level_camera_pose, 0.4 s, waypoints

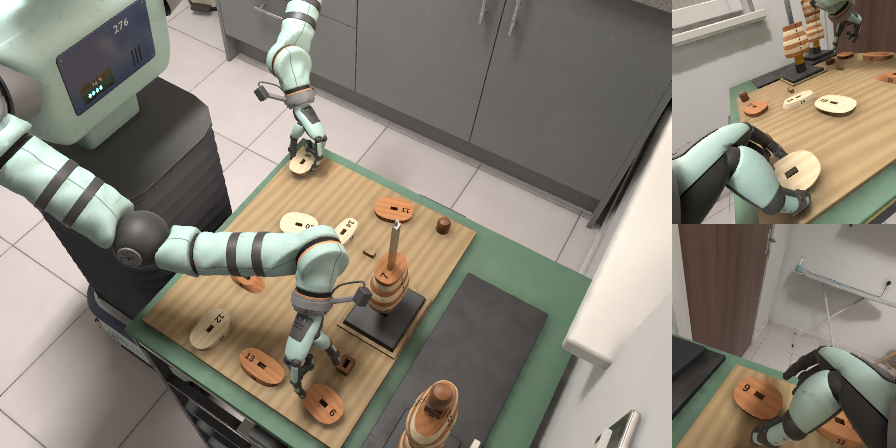R -33 916 347, 32 89 -32, -70 0 -71, 42, tips 12 2 105, 12 77 105, 5 36 62. L -73 952 830, -26 89 -37, -82 0 58, 26, tips 13 -12 104, 13 -64 105, 5 -37 59. Base. Camera 983, 0 82 57, 100 1 0
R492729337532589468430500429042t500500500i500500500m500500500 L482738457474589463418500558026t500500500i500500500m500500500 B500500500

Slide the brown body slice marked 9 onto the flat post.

L489725447474589463418500558011t501483497i502517497m500500497
